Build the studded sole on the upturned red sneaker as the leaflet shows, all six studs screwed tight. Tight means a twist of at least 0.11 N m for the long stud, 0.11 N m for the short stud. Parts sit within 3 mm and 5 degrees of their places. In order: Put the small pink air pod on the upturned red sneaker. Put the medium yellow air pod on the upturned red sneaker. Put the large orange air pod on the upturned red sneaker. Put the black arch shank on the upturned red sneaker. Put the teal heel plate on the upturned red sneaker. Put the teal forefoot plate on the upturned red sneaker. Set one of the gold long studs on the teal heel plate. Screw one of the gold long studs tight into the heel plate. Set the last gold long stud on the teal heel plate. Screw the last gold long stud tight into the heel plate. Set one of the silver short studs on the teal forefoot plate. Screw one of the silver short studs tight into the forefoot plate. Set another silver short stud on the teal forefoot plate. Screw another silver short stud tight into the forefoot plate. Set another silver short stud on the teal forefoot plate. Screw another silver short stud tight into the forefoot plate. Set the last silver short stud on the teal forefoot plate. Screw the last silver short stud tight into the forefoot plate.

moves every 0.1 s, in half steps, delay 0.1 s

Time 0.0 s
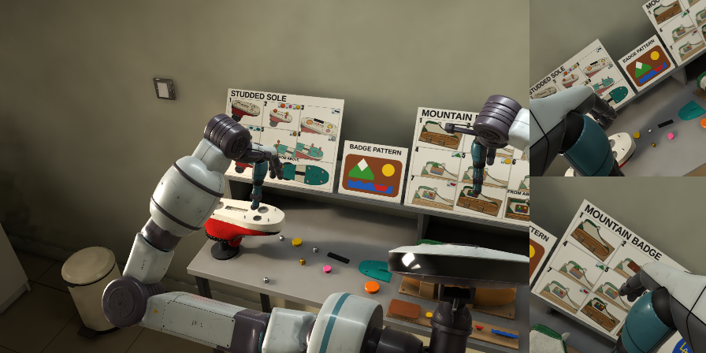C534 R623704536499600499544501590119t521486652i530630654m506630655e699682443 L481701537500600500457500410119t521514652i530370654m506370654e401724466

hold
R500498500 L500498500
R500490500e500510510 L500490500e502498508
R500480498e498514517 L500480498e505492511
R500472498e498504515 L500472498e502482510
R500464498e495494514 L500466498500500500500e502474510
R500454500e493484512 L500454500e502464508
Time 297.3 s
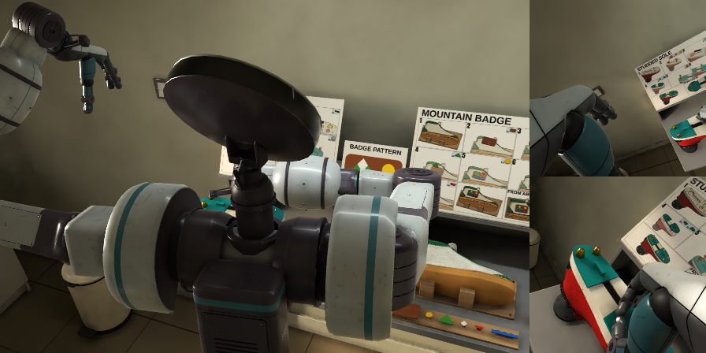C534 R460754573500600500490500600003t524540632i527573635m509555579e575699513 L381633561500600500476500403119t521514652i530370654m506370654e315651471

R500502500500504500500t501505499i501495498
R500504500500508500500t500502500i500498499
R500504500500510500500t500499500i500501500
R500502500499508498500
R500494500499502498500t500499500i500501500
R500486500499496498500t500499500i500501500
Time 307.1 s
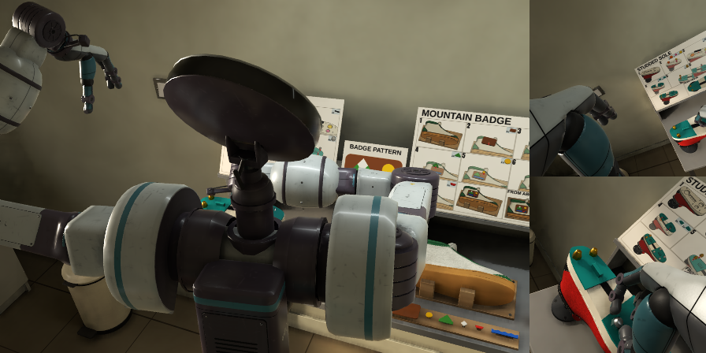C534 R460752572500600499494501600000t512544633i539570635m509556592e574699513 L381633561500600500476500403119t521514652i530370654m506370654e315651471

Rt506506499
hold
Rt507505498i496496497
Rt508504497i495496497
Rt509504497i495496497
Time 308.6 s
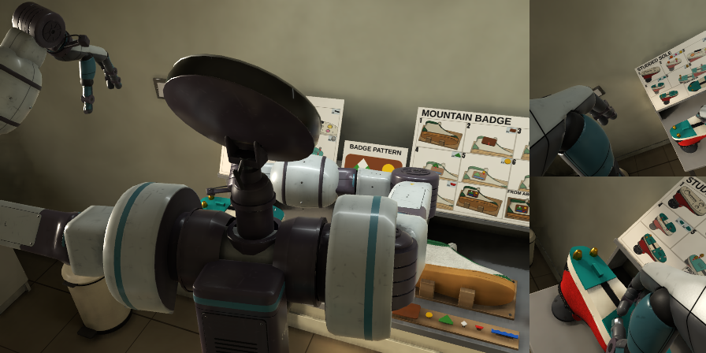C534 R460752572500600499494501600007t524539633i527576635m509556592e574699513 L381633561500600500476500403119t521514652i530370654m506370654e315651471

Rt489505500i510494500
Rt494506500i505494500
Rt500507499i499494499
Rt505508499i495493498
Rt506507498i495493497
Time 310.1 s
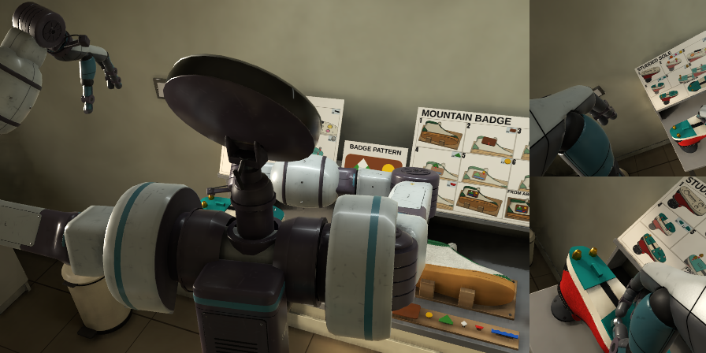C534 R460752573500600499494501600003t522541634i527572636m509556592e574699513 L381633561500600500476500403119t521514652i530370654m506370654e315651471

Rt502497499i499504499
Rt500497499i500504499
Rt495498500i505502500
Rt490502500i509498500
Rt489505500i511495500
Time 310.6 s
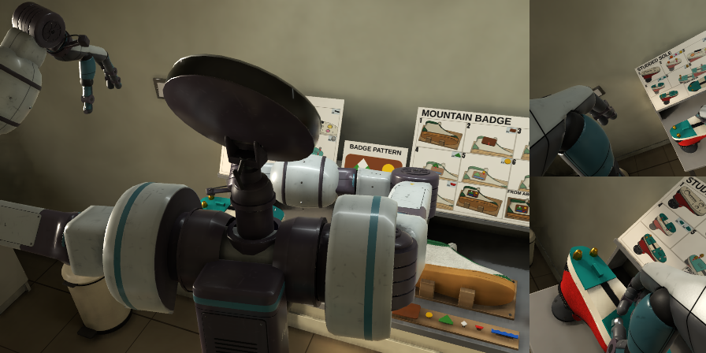C534 R460752572500600499494501600008t523538633i528576635m509556592e574699513 L381633561500600500476500403119t521514652i530370654m506370654e315651471

Rt492506500i507494500
Rt498506499i502494499
Rt503507499i496493498
Rt506508498i495492497
Rt506506499i496495499
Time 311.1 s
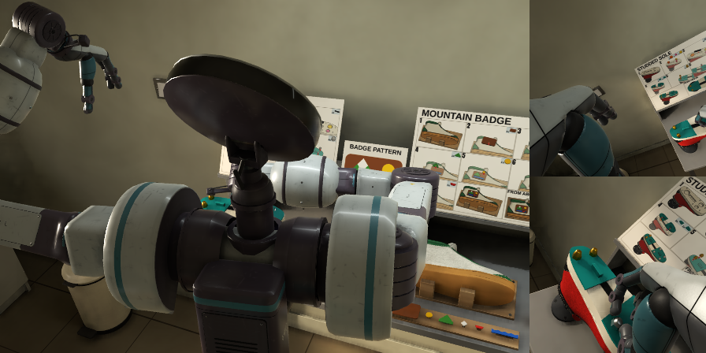C534 R460752572500600499494501600000t512545633i537568634m509556592e574699513 L381633561500600500476500403119t521514652i530370654m506370654e315651471

Rt507505498
Rt507505498i496496497
Rt508505497i496496497
R500504500t508505497i495496497
Rt508505496
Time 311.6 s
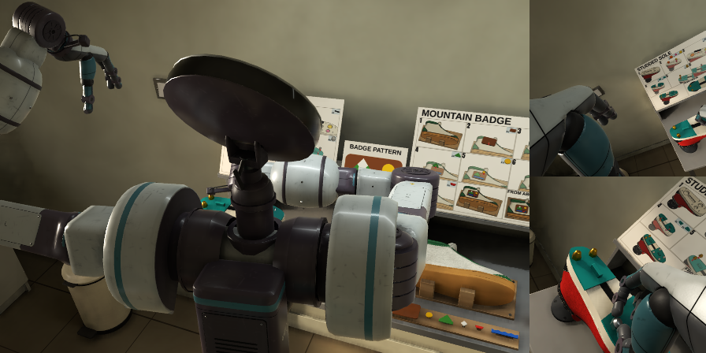C534 R460752572500600499494501600000t516544634i534570636m509556592e574699513 L381633561500600500476500403119t521514652i530370654m506370654e315651471

Rt508506496i496495496
Rt508507496
hold
Rt504500499i499500499
Rt503497499i499503499
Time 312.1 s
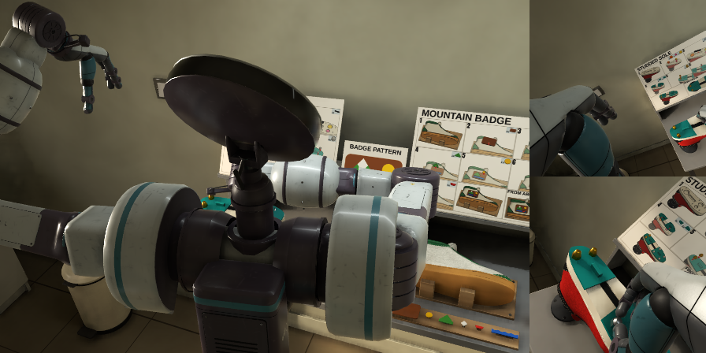C534 R461752572500600499494501600003t522541634i527573636m509556592e574699513 L381633561500600500476500403119t521514652i530370654m506370654e315651471

Ri500504499
Rt497498500i503503500
Rt492500500i508500500
Rt488504500i510496500
Rt489505500i509494500
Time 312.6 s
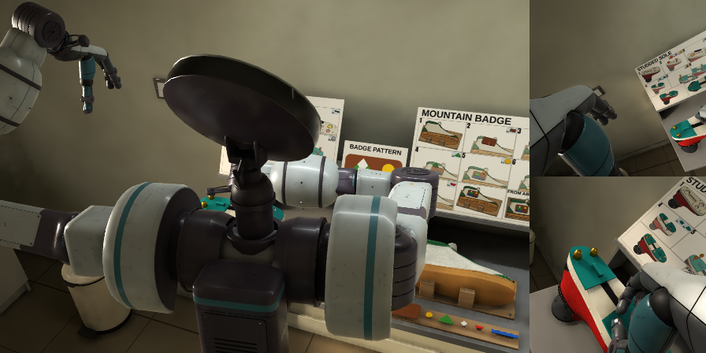C534 R460752572500600499494501600007t521539633i530576635m509556592e574699513 L381633561500600500476500403119t521514652i530370654m506370654e315651471

Rt495506500i504494500
Rt502507499i499493499
Rt506508498i495493497
Rt506506499i495494498
Rt507505499
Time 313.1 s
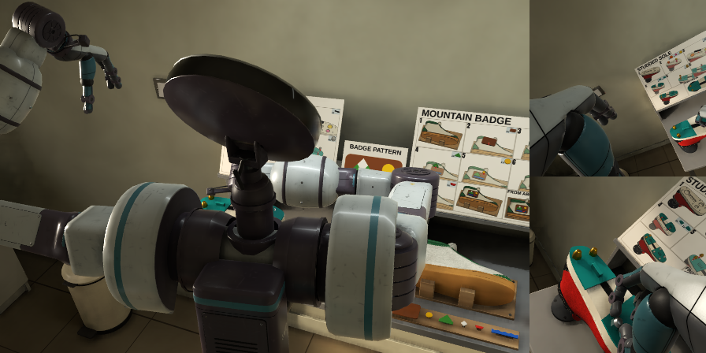C534 R460752572500600499494501600000t512546633i537568635m509556592e574699513 L381633561500600500476500403119t521514652i530370654m506370654e315651471

Rt507505498i496495497
Rt508505497i496496496
Rt508505497i495496496
Rt508505496
Rt508506497i496495497
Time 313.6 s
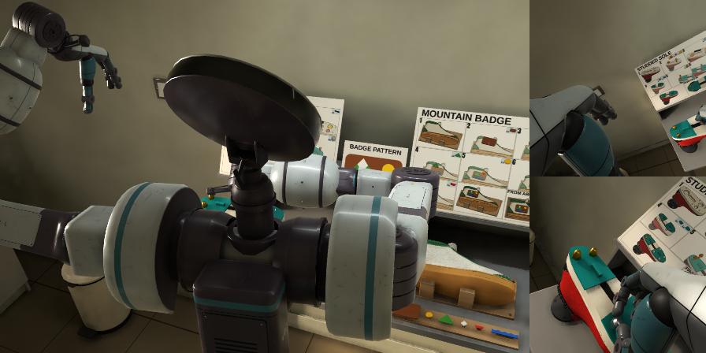C534 R460752573500600499494501600000t517543634i533571636m509556592e574699513 L381633561500600500476500403119t521514652i530370654m506370654e315651471

Rt508506497i497494497
hold
Rt505501499i499500499
Rt503498499i499502499
Rt502497499i499504499
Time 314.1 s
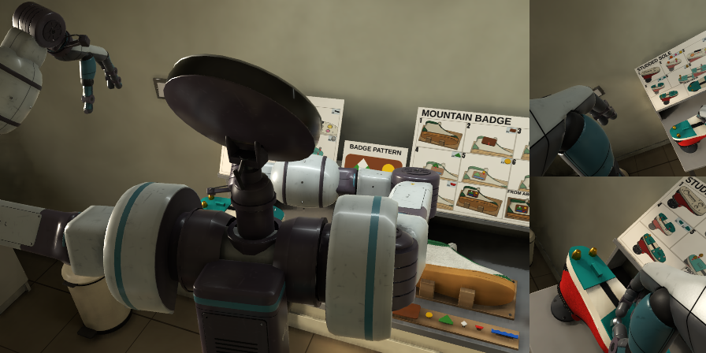C534 R461752573500600499494501600003t523541634i527572636m509556592e574699513 L381633561500600500476500403119t521514652i530370654m506370654e315651471

Rt499497499i501503499
Rt494499500i506501500
Rt489503500i510498500
Rt488505500i510495500
Rt493506499i506494499
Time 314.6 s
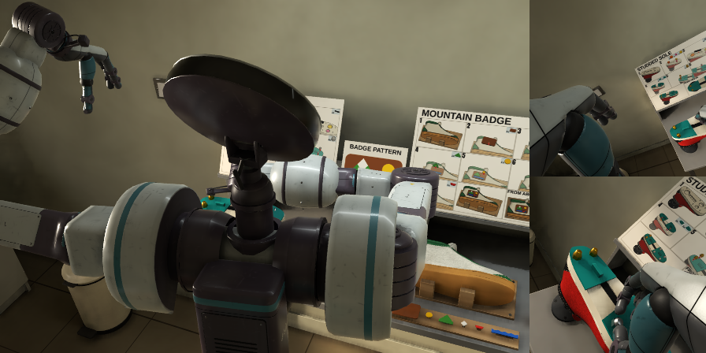C534 R460752572500600499494501600006t519539633i533575635m509556592e574699513 L381633561500600500476500403119t521514652i530370654m506370654e315651471

Rt499506499i500494499
Rt504508498i496493498
Rt506508498i495493498
Rt507505499i497495499
Ri496495498
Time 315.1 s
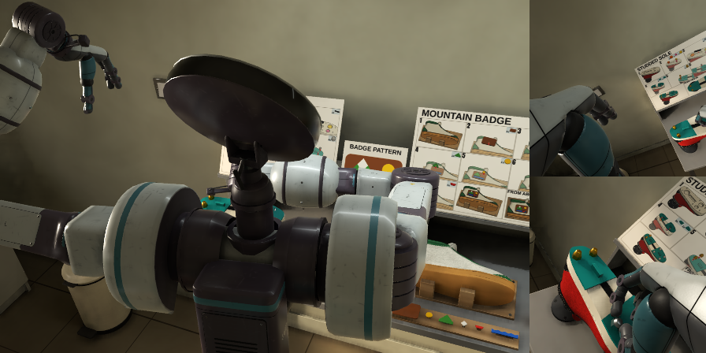C534 R460752572500600499494501600000t512546633i536568635m509556592e574699513 L381633561500600500476500403119t521514652i530370654m506370654e315651471

Rt508505498i496496497
Rt508505497i496496497
Rt508505496i496495496
Rt508505496i496495496
Rt508506496i496495496
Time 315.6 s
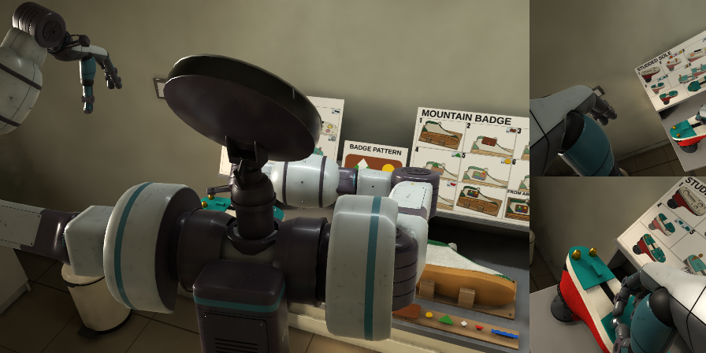C534 R461752573500600499494501600000t518543634i532571636m509556592e574699513 L381633561500600500476500403119t521514652i530370654m506370654e315651471

Ri497495497
Rt507507497
Rt504500499i500501499
Rt503497499i500504499
Rt501497499
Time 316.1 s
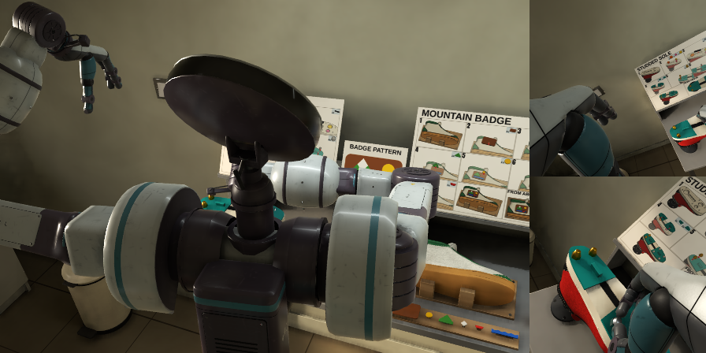C534 R461752573500600499494501600003t523541634i527573636m509556592e574699513 L381633561500600500476500403119t521514652i530370654m506370654e315651471

Rt495498500i503502500
Rt490501500i508499500
Rt488504500i511496500
Rt491506500i508494500
Rt497506500i503494500
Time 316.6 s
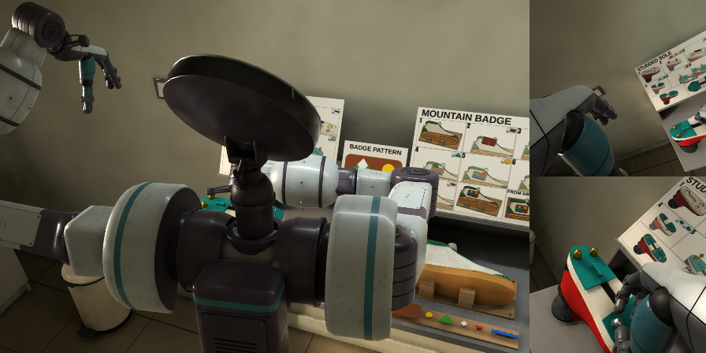C534 R460752572500600499494501600005t516540633i535575635m509556592e574699513 L381633561500600500476500403119t521514652i530370654m506370654e315651471

Rt503507499i498493499
Rt506508498i495492497
Rt507506499i496495498
hold
Rt507505498i496496497
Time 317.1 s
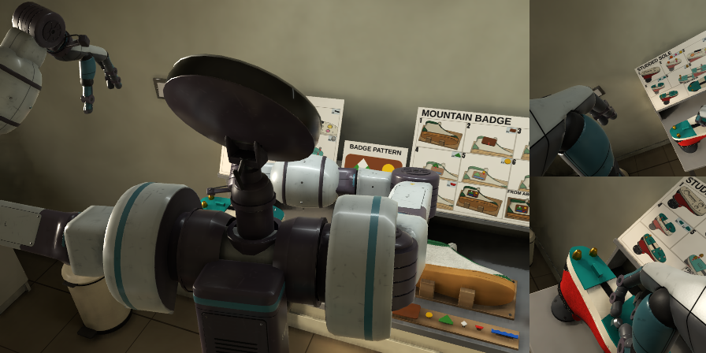C534 R460752572500600499494501600000t513545634i536568635m509556592e574699513 L381633561500600500476500403119t521514652i530370654m506370654e315651471

Rt508505497i496496497
Rt508505497i495496497
Rt508505496i495495496
Rt508506496i496495496
Rt508506496i497495496
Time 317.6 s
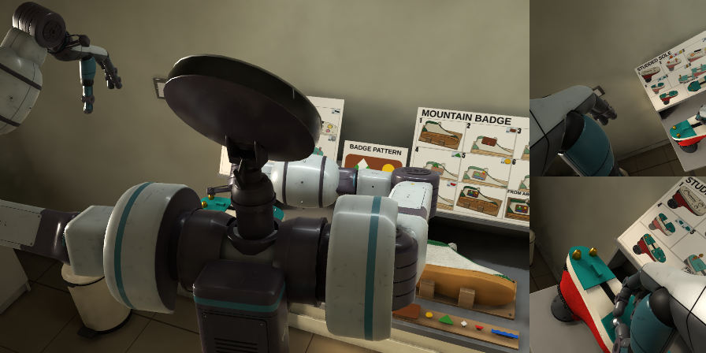C534 R460752573500600499494501600001t518543634i531571636m509556592e574699513 L381633561500600500476500403119t521514652i530370654m506370654e315651471

Ri499494497
Rt504501499i498500499
Rt503498499i499503499
Rt502497499i499504499
Rt498497499i502503499
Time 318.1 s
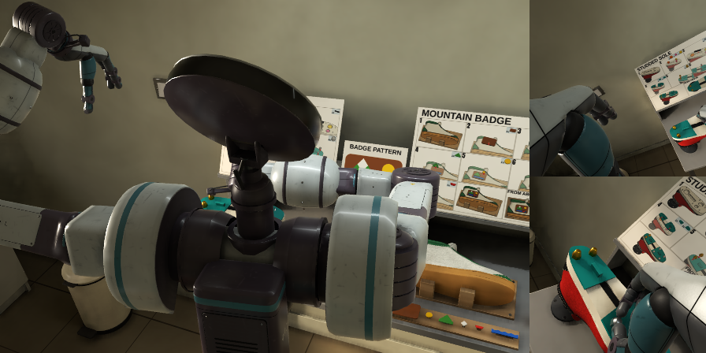C534 R461752572500600499494501600004t524540634i527573635m509556592e574699513 L381633561500600500476500403119t521514652i530370654m506370654e315651471

Rt493500500i507500500
Rt489503500i511496500
Rt489506500i510494500
R500502500t494506500i505494500
Rt500507499i499494499
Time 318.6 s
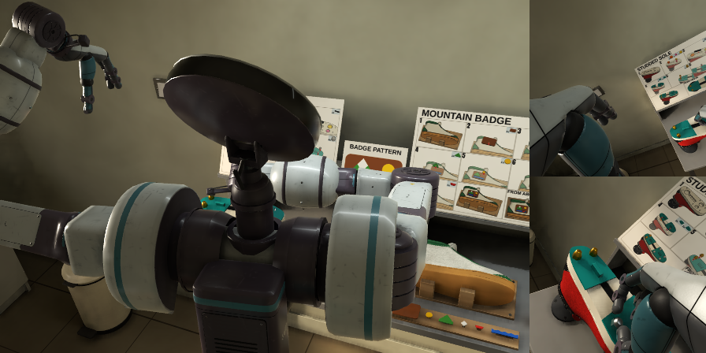C534 R460752572500600499494501600003t514541633i537573635m509556592e574699513 L381633561500600500476500403119t521514652i530370654m506370654e315651471

Rt505508498i495493498
Rt506507498i495493498
Rt506505499i496495498
Rt507505498i496496497
Rt508505497
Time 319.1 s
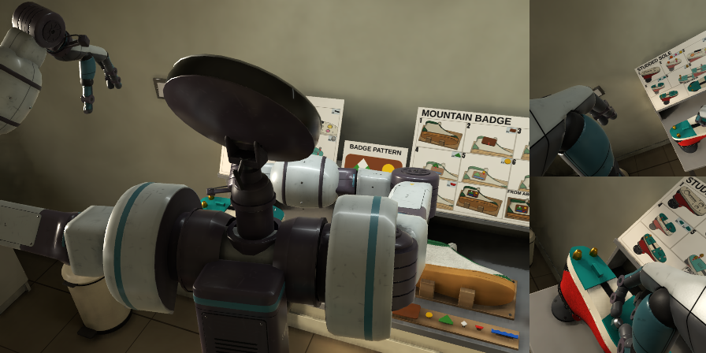C534 R460752572500600499494501600000t513545634i536568636m509556592e574699513 L381633561500600500476500403119t521514652i530370654m506370654e315651471

Rt509505497i496496497
Rt509505497i496495497
Rt508506497i495495497
Rt508506496
Rt507507496
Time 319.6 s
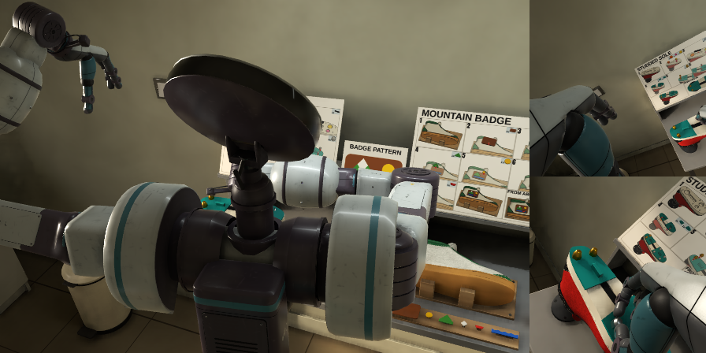C534 R460752573500600499494501600001t520542635i530572636m509556592e574699513 L381633561500600500476500403119t521514652i530370654m506370654e315651471

Ri500494497
Rt503499499i499502499
Rt503497499i499504499
Rt500497499i500504499
Rt495498499i505502499
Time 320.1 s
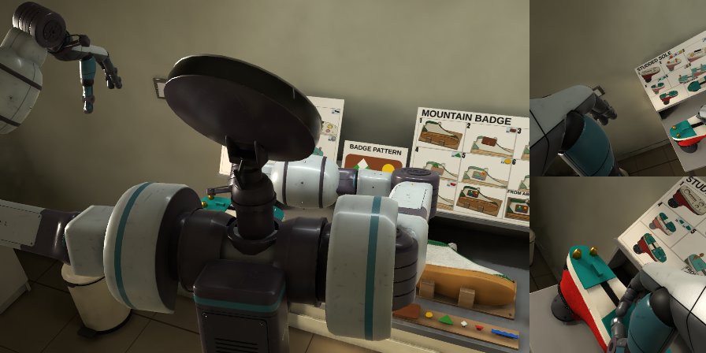C534 R460753572500600499494501600004t525540634i527574635m509556592e574699513 L381633561500600500476500403119t521514652i530370654m506370654e315651471

Rt490502500i509498500
Rt488505500i510495500
Rt492506500i507494500
Rt498506499i502494499
Rt504507498i497493498
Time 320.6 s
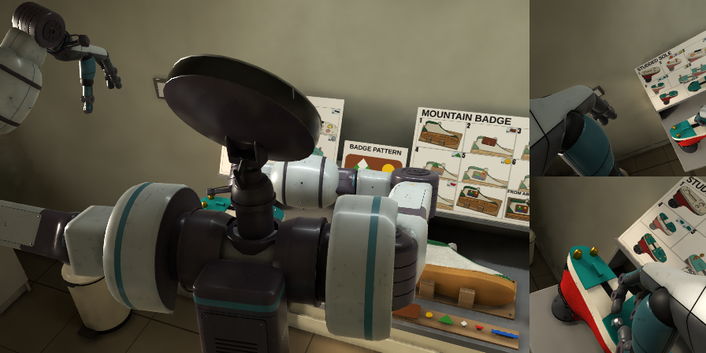C534 R460753572500600499494501600001t512542633i538572635m509556592e574699513 L381633561500600500476500403119t521514652i530370654m506370654e315651471

Rt506508498i495493498
Rt506506499
hold
Rt507505498i496496498
Rt508505497i495496497
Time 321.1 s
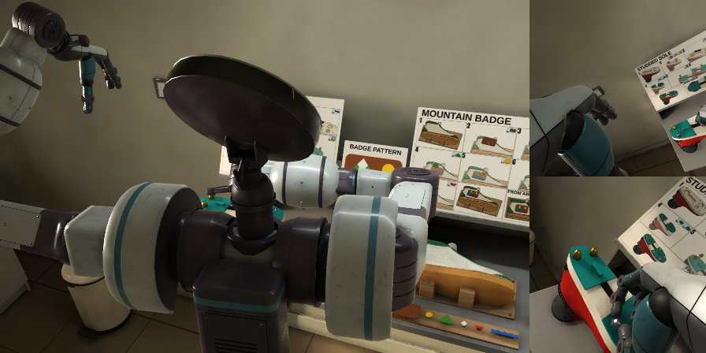C534 R460752572500600499494501600000t513545634i536568636m509556592e574699513 L381633561500600500476500403119t521514652i530370654m506370654e315651471

Rt509505497i495496497
Rt508505496i495495496
Rt508506496i496495496
Rt508507496
Ri499494497
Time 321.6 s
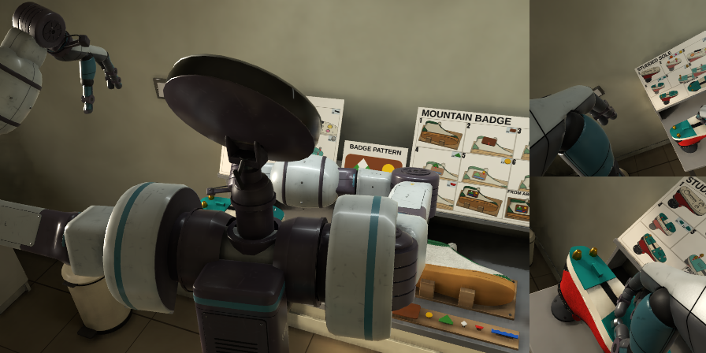C534 R460752573500600499494501600002t520541634i528572636m509556592e574699513 L381633561500600500476500403119t521514652i530370654m506370654e315651471

Rt504500499i500500499
Rt503497499i500503499
Rt502497499i500504499
Rt497498500i503503500
Rt491501500i507500500
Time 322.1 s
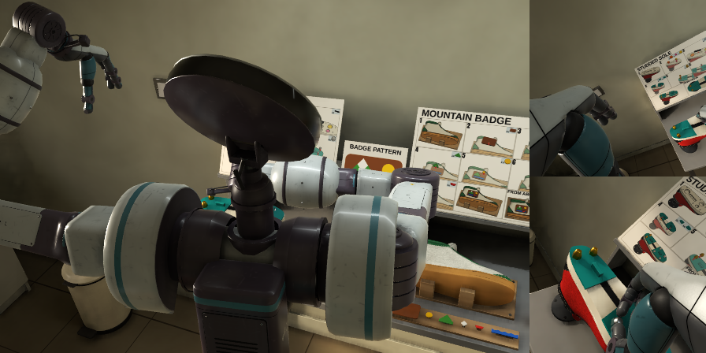C534 R460753572500600499494501600006t525539633i527575635m509556592e574699513 L381633561500600500476500403119t521514652i530370654m506370654e315651471

Rt488504500i510496500
Rt489506500i509494500
Rt495506499i504494499
Rt502507499i499493499
Rt506508499i495493498
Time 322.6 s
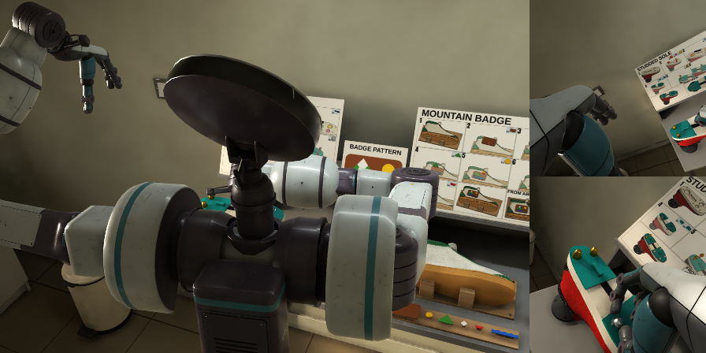C534 R460752572500600499494501600000t511544633i539571635m509556592e574699513 L381633561500600500476500403119t521514652i530370654m506370654e315651471

Rt507505499
hold
Rt507505498i496495497
Rt508505498i496496497
Rt508505497i495496496
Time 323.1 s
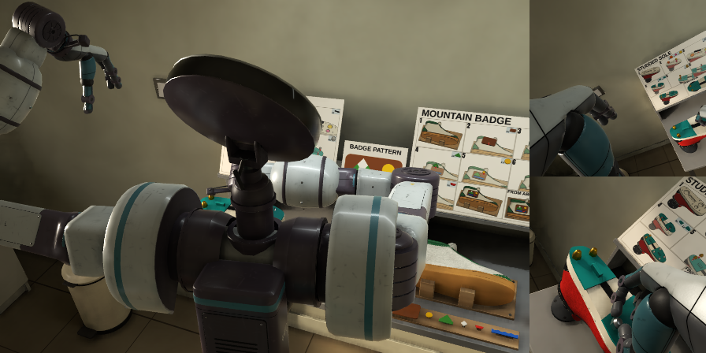C534 R460752573500600499494501600000t514544634i535569636m509556592e574699513 L381633561500600500476500403119t521514652i530370654m506370654e315651471

Rt509505496i496495496
Rt508505496i496495496
Rt508506497i497494497
hold
Rt504501499i499500499
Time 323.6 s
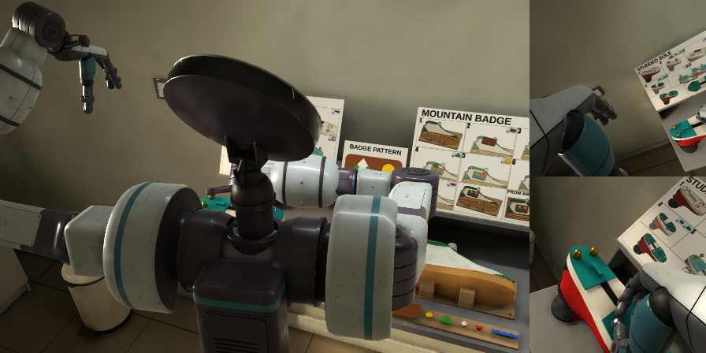C534 R460752573500600499494501600002t521541634i528572636m509556592e574699513 L381633561500600500476500403119t521514652i530370654m506370654e315651471

Rt503499499i499502499
Rt502497499i499504499
Rt499497499i501503499
Rt494499500i506501500
Rt490503500i510498500
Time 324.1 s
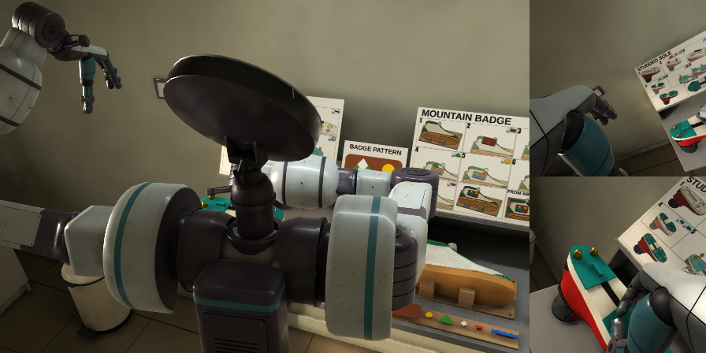C534 R460753572500600499494501600007t524539633i527575635m509556592e574699513 L381633561500600500476500403119t521514652i530370654m506370654e315651471

Rt489505500i511495500
Rt493506500i506494500
Rt499506499i500494499
Rt504508499i496493498
Rt506508499i495493498
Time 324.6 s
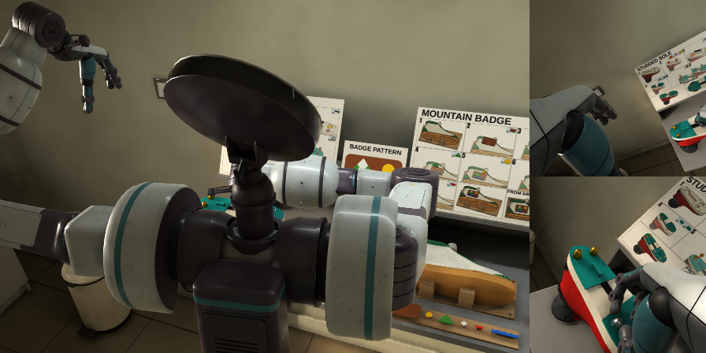C534 R460752572500600499494501600000t512545633i538569635m509556592e574699513 L381633561500600500476500403119t521514652i530370654m506370654e315651471

Rt506506499
Rt507505498i496495498
Rt508504497i496496497
Rt508504497i495496497
Rt508505496i495496496
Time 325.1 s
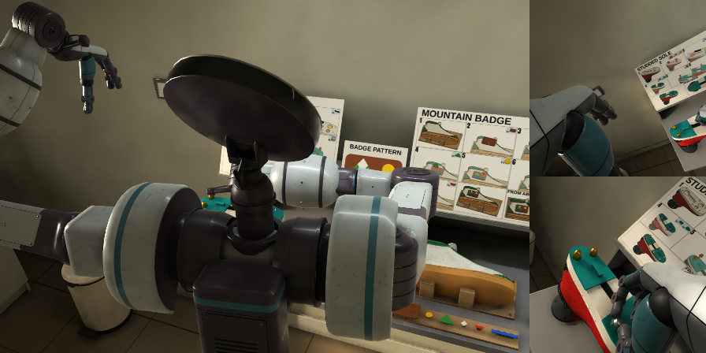C534 R460752573500600499494501600000t515544635i535569636m509556592e574699513 L381633561500600500476500403119t521514652i530370654m506370654e315651471

Rt508506496i496495496
Rt508506496i497495496
Ri498494497
Rt507507496i499494497
Rt503500499i499501499
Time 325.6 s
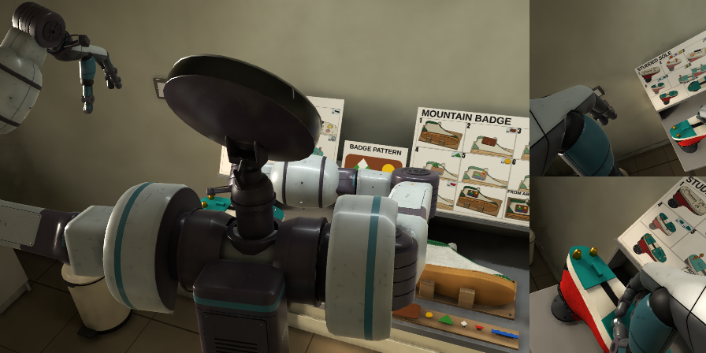C534 R460752573500600499494501600003t522541634i528572636m509556592e574699513 L381633561500600500476500403119t521514652i530370654m506370654e315651471

Rt503497499i500504499
Rt501497499
Rt496498500i504502500
Rt490501500i508499500
Rt488505500i511496500
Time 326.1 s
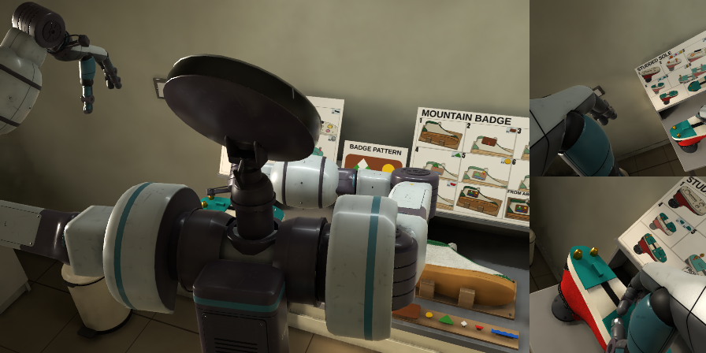C534 R460753572500600499494501600007t524538633i528576635m509556592e574699513 L381633561500600500476500403119t521514652i530370654m506370654e315651471

Rt491506500i508494500
Rt497506499i503494499
Rt502507499i497493499
Rt506508499i495493498
Rt507506499
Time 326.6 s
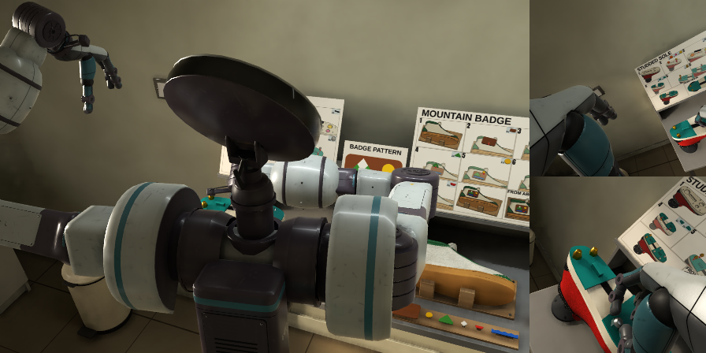C534 R460753572500600499494501600000t512545633i538568634m509556592e574699513 L381633561500600500476500403119t521514652i530370654m506370654e315651471

hold
Rt507505498i496496497
Rt507505497i495496497
Rt508505497
Rt508505496i495495496
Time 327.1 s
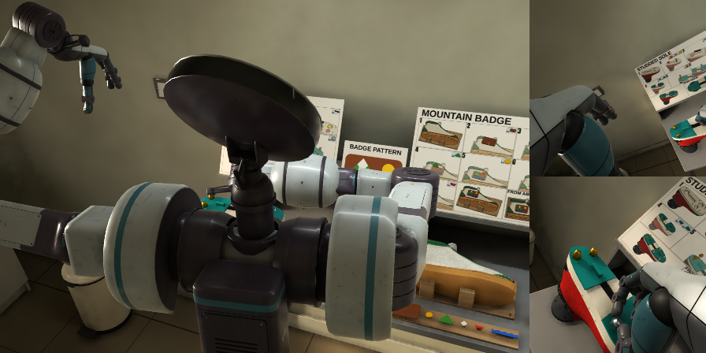C534 R460752572500600499494501600000t516544634i534570636m509556592e574699513 L381633561500600500476500403119t521514652i530370654m506370654e315651471

Rt508506496i496495496
Rt508506496
Rt507507497i499494497
Rt504501499i499500499
Rt503498499i499503499
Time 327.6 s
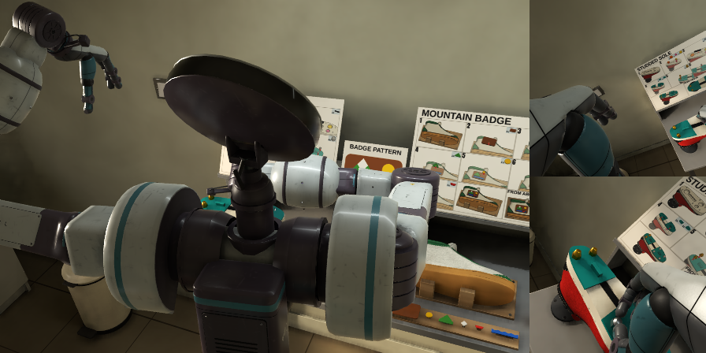C534 R461752573500600499494501600003t522541634i527572636m509556592e574699513 L381633561500600500476500403119t521514652i530370654m506370654e315651471

Rt502497499i499504499
Rt499497499i502503499
Rt493500500i507500500
Rt489503500i511497500
Rt489506500i510495500
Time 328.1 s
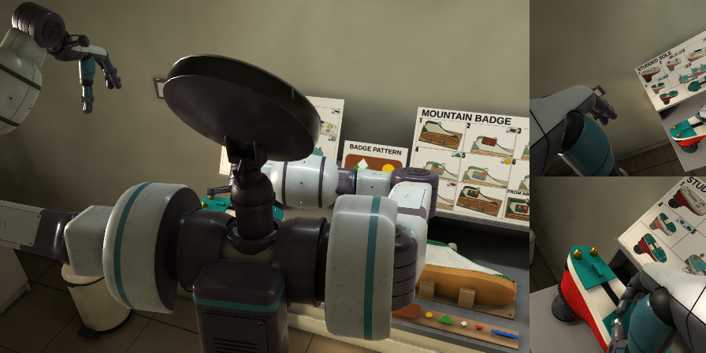C534 R460753572500600499494501600007t522538633i529576635m509556592e574699513 L381633561500600500476500403119t521514652i530370654m506370654e315651471

Rt494506500i505494500
Rt500507499i499493499
Rt505508499i495492498
Rt506507499i495493498
Rt506505499i496495498
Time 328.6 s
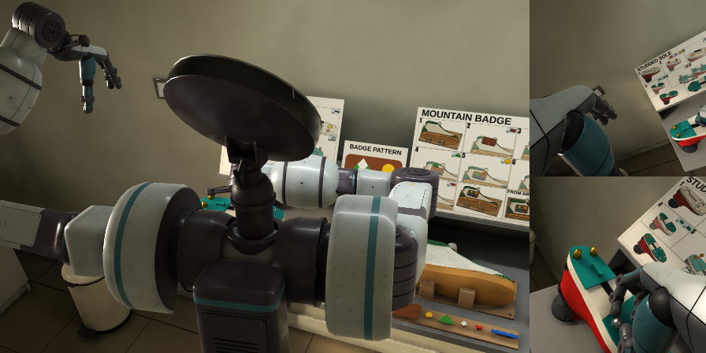C534 R460752572500600499494501600000t512546633i537568635m509556592e574699513 L381633561500600500476500403119t521514652i530370654m506370654e315651471

Rt507505498i496496497
Rt508505497
Rt509505497i496496497
R500504500t509505496i496495496
Rt508505496i495495496
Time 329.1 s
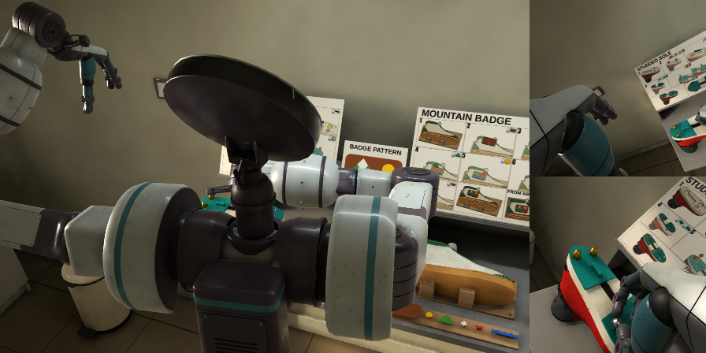C534 R460752573500600499494501600000t517543634i533570636m509556592e574699513 L381633561500600500476500403119t521514652i530370654m506370654e315651471

Rt508506496
hold
Ri500494497
Rt503499499i499502499
Rt503497499i499504499
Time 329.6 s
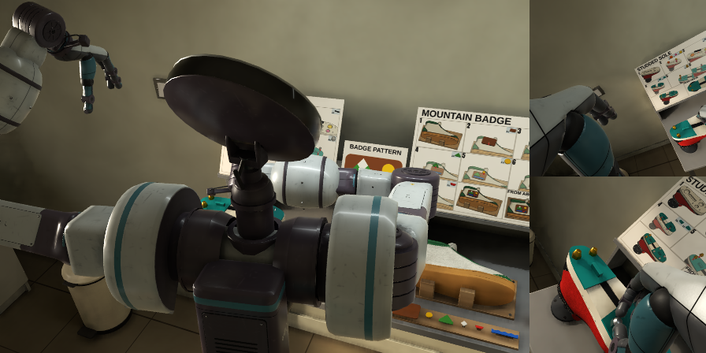C534 R461752573500600499494501600003t522541634i527572636m509556592e574699513 L381633561500600500476500403119t521514652i530370654m506370654e315651471

Rt501497499i500504499
Rt495498500i505502500
Rt490502500i509498500
Rt488505500i511495500
Rt492506500i507494500
